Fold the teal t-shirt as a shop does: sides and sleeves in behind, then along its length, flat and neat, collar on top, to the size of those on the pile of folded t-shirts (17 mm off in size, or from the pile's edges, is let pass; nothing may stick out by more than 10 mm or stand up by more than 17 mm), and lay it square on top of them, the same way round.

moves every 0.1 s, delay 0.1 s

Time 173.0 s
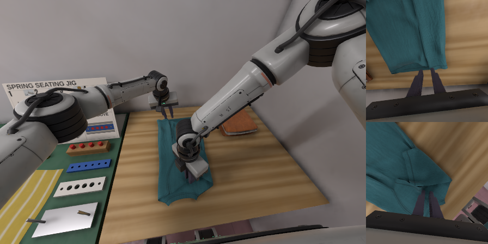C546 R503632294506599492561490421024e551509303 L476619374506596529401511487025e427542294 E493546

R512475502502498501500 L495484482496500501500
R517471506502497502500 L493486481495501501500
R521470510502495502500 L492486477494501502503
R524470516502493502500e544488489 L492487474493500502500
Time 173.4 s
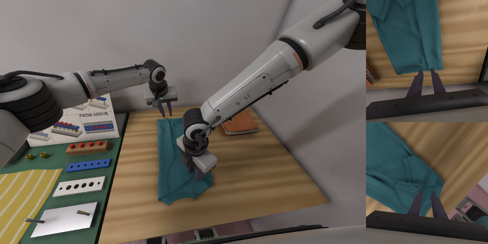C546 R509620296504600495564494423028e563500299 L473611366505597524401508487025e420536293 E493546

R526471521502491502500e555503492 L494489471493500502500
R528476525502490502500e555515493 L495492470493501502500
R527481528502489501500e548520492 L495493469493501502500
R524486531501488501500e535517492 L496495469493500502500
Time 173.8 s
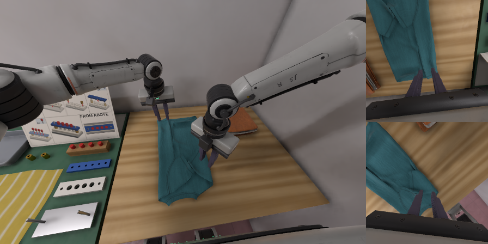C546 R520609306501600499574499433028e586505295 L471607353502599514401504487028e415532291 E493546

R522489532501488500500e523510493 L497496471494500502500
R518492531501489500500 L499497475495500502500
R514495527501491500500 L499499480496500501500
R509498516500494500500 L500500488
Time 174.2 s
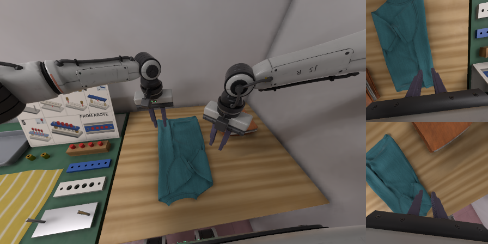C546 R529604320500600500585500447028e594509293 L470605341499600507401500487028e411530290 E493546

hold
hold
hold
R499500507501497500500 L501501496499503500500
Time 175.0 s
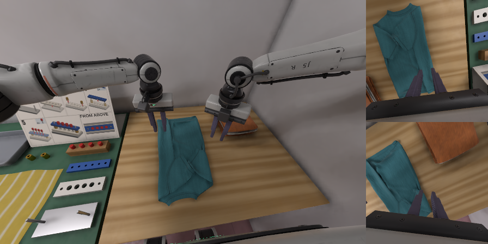C546 R530604328499600502591502458028e592511295 L471605335500600505400500495028e409530289 E493546

R497503525503491500500 L505501481499509500500
R496504526503491500500 L506503480499510500500e496497498
R495504527503490500500 L507503479499510500500
R496504528503490500500 L508503480499510500500
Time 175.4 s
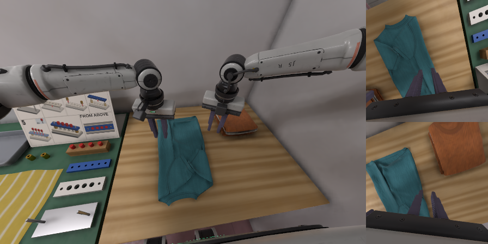C546 R528605340499600506596503471028e588514298 L473606326500600504401499510028e407530288 E493546

R496505528503490500500 L510504483499510500500
R495506529504490501500 L515507485499510500500
R495507529504490501503 L521510486499510500500
R496507528503490500500e488508507 L525512488499510500500
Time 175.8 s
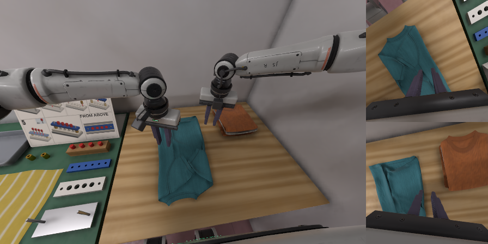C546 R526608352497599510599504486028e584519302 L479609319500600503403499525028e410531290 E493546

R495508527503490500500e486509508 L526513491499510500500
R494510527503491500500e486512508 L525512494499510500500
R493511526503491500500e485513508 L524512496499510500500
R492513524503492500500 L522512498499510500500
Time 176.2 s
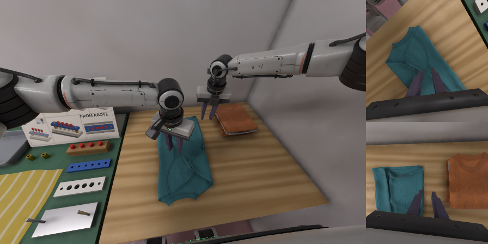C546 R523612364495599513600504501031e577524305 L490614315500600501408500540028e420535293 E493546

R491514522503493501500 L520511499500509500500
R491514521503494501500 L519511499500508500500
R491514520502495500500 L517510500500508500500
R491514518 L515509500499507500500
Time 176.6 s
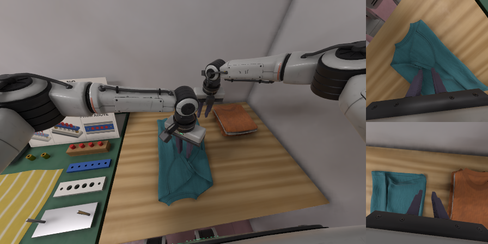C546 R519618374493598516599505512031e569531308 L499619315500600501414500552028e428538294 E493546

R492514515 L513508501499506500500
R493512514501500500500 L510506501
R494510512 L507505501
R496505506 L504503501
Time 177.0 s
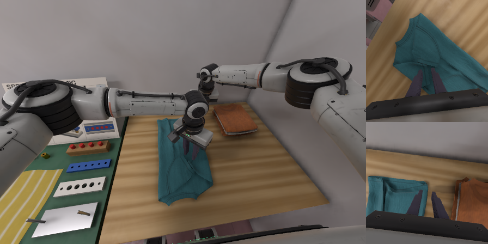C546 R516624380493598516599505514031e561538310 L504622315500600499418500558028e433541295 E493546

R499502502
hold
hold
R500503500 L500503500
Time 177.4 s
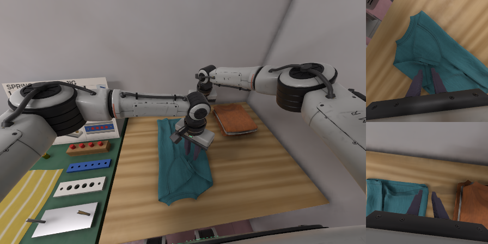C546 R515625381493598516599504514031e560538310 L505623315500600500418500558028e434541295 E493546

R501506500 L500507501
R501510500 L500512502500501500500e502504500
R501512501 L500514502e503505500
R501513501 L501514502e501506499
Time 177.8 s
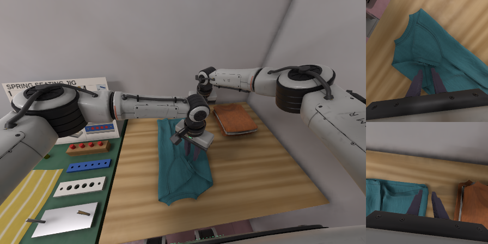C546 R516627381493598517599504514031e560540310 L505626316500600500419500558028e435542295 E493546

R501511501 L501514502
R500510500 L500513502
R501509500 L500510502
L500505501
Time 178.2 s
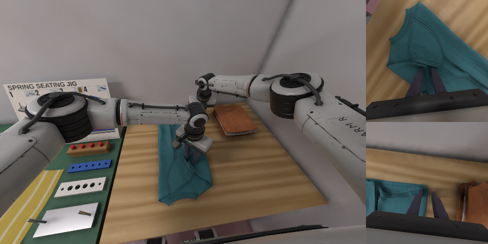C546 R516634382493598516599504514031e558544310 L505633317500600499419500558028e436547295 E493546

R500501500500500500494 L500501500501500500495
R499501500 L501501500
R497501499500500500489 L501501499500500500490
R497501499 L502501499
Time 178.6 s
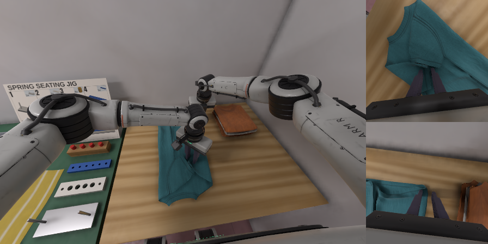C546 R516634382493598517599505513031e558544310 L505634317500600500419500558018e436547295 E493546

R497501500500500500492 L502501498500500500495
R497501500 L502501498
R497501500500500500495 L502501498500500500496
R497501500 L503501498
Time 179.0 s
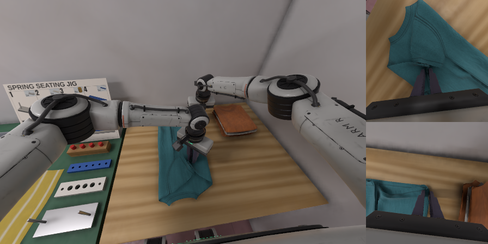C546 R514634381493598517599505514010e557544310 L506634316500600500419500558009e437547295 E493546

R497501500500500500495 L503501498500500500495
R497501499500500500495 L502501498500500500495
R498501500 L501501498
R498501500
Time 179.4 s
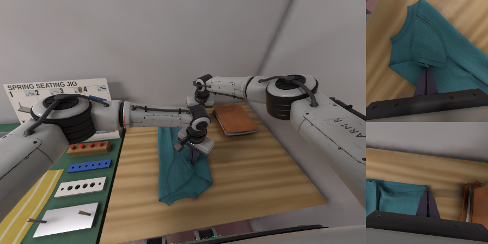C546 R513634381493598517599504514003e556544310 L507634316500600500419500558003e437547295 E493546

L501501499
hold
hold
hold
R499497500 L499498499
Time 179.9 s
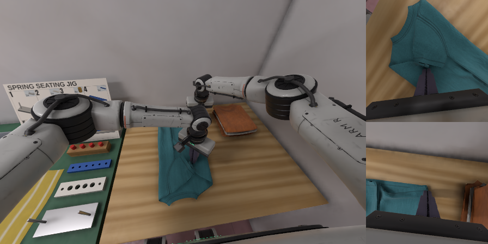C546 R513634381493598517599504514003e556544310 L507634315500600501419500558003e437547295 E493546

R498493500 L498495498499499500500
R497489500 L495492498500497500500
R495487499 L493490497500497500500
R492487499500500501500 L491489495500496500500
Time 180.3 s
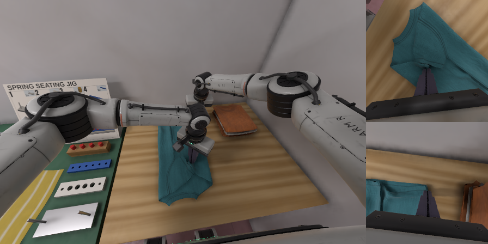C546 R512630381493598517599505514003e556542310 L505630314500600500417500556003e435545295 E493546

R489488499 L488489494500495500500
R484488498500500501500 L484489492500494501500
R479488497501500502500 L479490490501493502500
R476492497 L477494489501492503500
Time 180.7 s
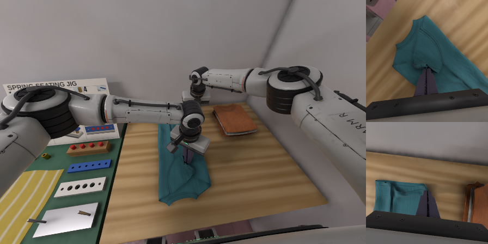C546 R505625380491598517599507514003e554539310 L498626311499600501412498548002e427542294 E493546

R475498497501500501500 L476498489501492503500
R475505497501500501500 L476501489501492503500e484492497
R478509497501500502500 L477503490500492503500
R483510497 L481505492500493502500
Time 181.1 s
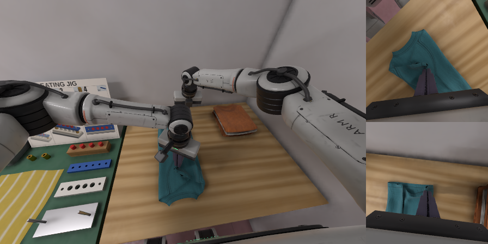C546 R494626378489598518599508514003e547541310 L488626306495600502407494537002e420539293 E493546

R488509499501500502500 L485506494500495502500
R490508499 L489507495500496502500
R494508500 L492508497500497502500
R496507500500500501500 L494507498500498501500
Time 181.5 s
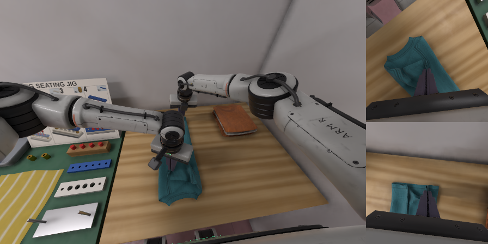C546 R490629378488597519599510514003e544544309 L483629304492600502405491531002e417540292 E493546

R498506500 L496506499
hold
hold
L500500500
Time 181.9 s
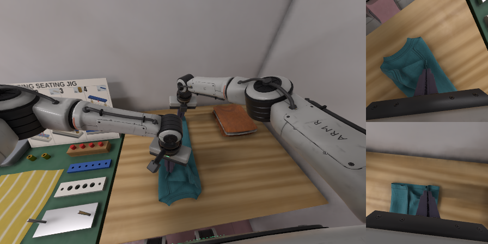C546 R489631378487597519598511514003e544545309 L482630304492600502405491530002e416541292 E493546

R500500500
hold
R500501500 L500501502
R499502500 L499501505500502500500
R499503500 L500502507500503500500
R499503500 L501503508500504500500
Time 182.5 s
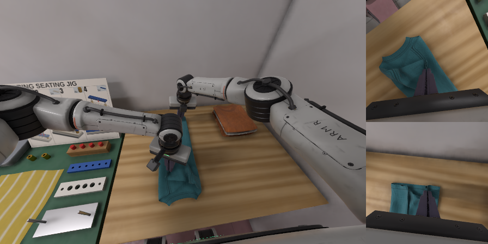C546 R489632378487597519598511514003e543545309 L481631305492600502406491532002e416541292 E493546

R499503500 L502504507500504500500
R499503500 L502505505
L501504502501501500500
L500501501
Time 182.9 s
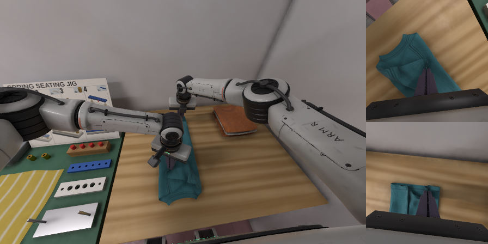C546 R489633378487597519598511514003e543546309 L482633307492600503407491536003e417542292 E493546

hold
hold
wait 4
R498500499500500500509 L499500501500500501509
R496499499500500500513 L497500502500500502513
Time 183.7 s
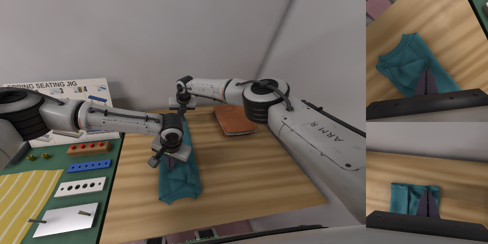C546 R489633378487597519599511514003e542546309 L482632308491600503407491536003e417542292 E493546

R496499500 L497500501
R497499500 L497500501
R498500500501500500500 L497500501
R497500500 L498500501
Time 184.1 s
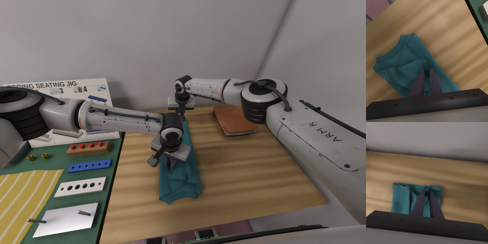C546 R487632378487597519598510514016e542546308 L481632308490599503407490536016e417542292 E493546

R496500499 L496500502
R493500499 L493500503
R491500499 L491500504
R489500498 L490500504
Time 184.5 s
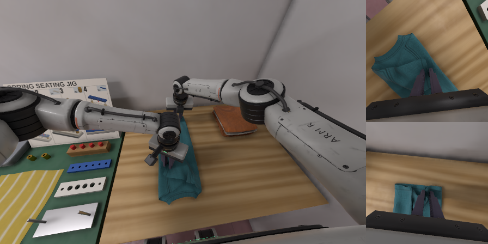C546 R485632377487597520599510514016e539546308 L478632309490599503407490536016e415542292 E493546

R489500498 L490501503
R491499499500501500500 L492500503500501500500
R494496500500506501500 L495496502500504500500
R498491500499511502503 L497491501501507500503
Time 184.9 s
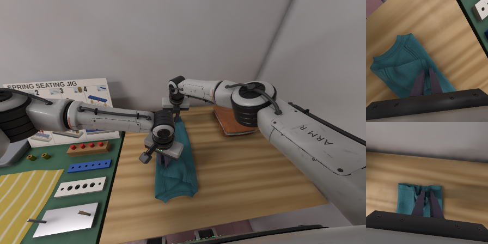C546 R481631377487597520599511510016e535547307 L475632311490599504408490539016e412541291 E493546

R501487499498513502500 L497488500501509500500
R501485499498514502500 L497487501500510500500
R501484499498516502500 L497486502500511500500e495488498
R501484498498517502500 L496484502500512500505e493487497
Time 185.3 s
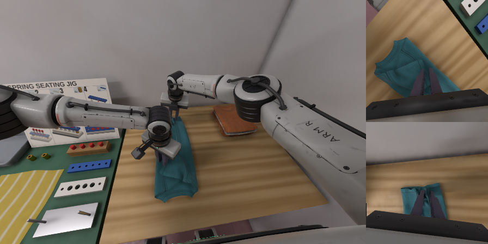C546 R481626376489597520598514488019e536543307 L473626311491599506415489552019e409538290 E493546

R504483497498517502500 L494484503500512499500e489489495
R507484494497517502503 L492483505500512499500
R512482493497518502500 L491482508500512500500
R516483492497518502500 L490482509500513500500
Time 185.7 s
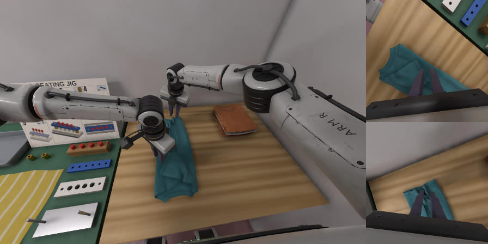C546 R484617374491598519591516462022e541535308 L470618313494600508426490567021e404532288 E493546

R519485491498519503500 L489483512500513500500
R519486489498519503503 L489484514500513500504
R519487488497519502500e519480499 L489486514500513500500
R518489488496519502500e518482497 L489488515501513500505
